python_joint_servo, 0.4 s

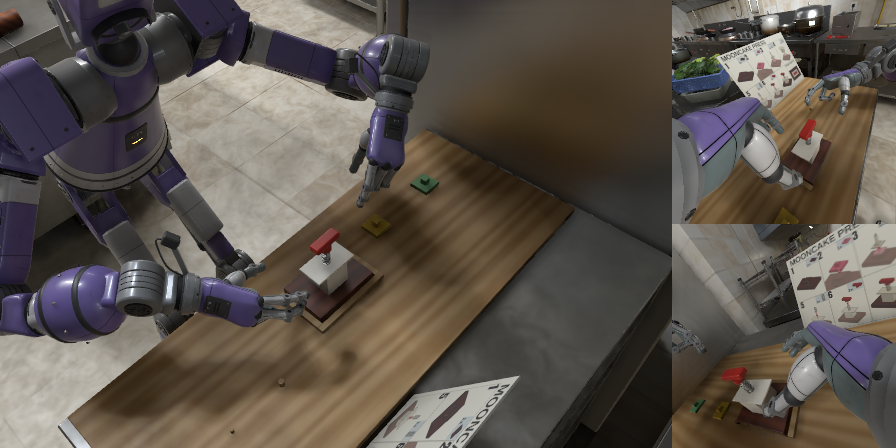R joints 58 45 -30 116 65 -43 63, 530 -55 139, 0 88 -47, 100 0 0, 85, tips 15 -3 125, 24 97 126, 6 97 125, -10 40 66. L joints 85 40 -23 98 87 -93 9, 521 154 211, -26 -33 -91, -77 64 -1, 46, tips 15 -5 125, 15 -89 125, 6 -44 75, -10 -40 66. Torso joints 366. Base. Camera 1040 -403 973, -48 46 -75, 73 68 -5
right.servo_j([1.010, 0.780, -0.527, 2.029, 1.129, -0.749, 1.093])
right.gripper.move(0.085)
right.move_thumb(0.015, -0.003, 0.125)
right.move_index(0.024, 0.097, 0.126)
right.move_middle(0.006, 0.097, 0.125)
right.move_ring(-0.010, 0.040, 0.066)
left.servo_j([1.477, 0.707, -0.398, 1.709, 1.517, -1.626, 0.157])
left.gripper.move(0.046)
left.move_thumb(0.015, -0.005, 0.125)
left.move_index(0.015, -0.089, 0.125)
left.move_middle(0.006, -0.044, 0.075)
left.move_ring(-0.010, -0.040, 0.066)
torso.move(0.366)
base.move(0.000, 0.000, 0.000)

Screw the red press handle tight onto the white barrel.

right.servo_j([1.012, 0.787, -0.523, 2.028, 1.145, -0.750, 1.086])
left.servo_j([1.477, 0.710, -0.398, 1.705, 1.520, -1.631, 0.155])
